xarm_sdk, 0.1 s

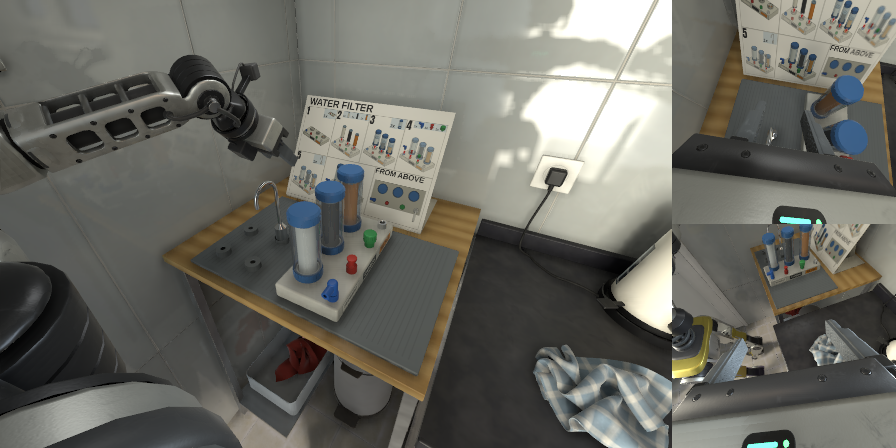R 387 -192 1177, 5 80 -59, 100 0 7, 110. L 449 498 1086, 69 17 -70, 18 -98 -7, 50. Base. Head 41 35. Camera 107 57 1306, 62 53 -58, 65 -76 0
right.set_servo_cartesian([386.7, -191.8, 1177.4, 172.8, -53.2, 95.6])
right.set_gripper_position(850)
left.set_servo_cartesian([448.7, 497.5, 1086.1, -174.4, -45.0, 6.4])
left.set_gripper_position(385)
base.move(0.0, 0.0, 0.0)
head.move(40.5, 35.3)

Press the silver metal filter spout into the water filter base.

right.set_servo_cartesian([386.8, -191.8, 1177.2, 172.9, -53.2, 95.6])
left.set_servo_cartesian([447.3, 527.3, 1073.9, -170.9, -43.3, -5.1])
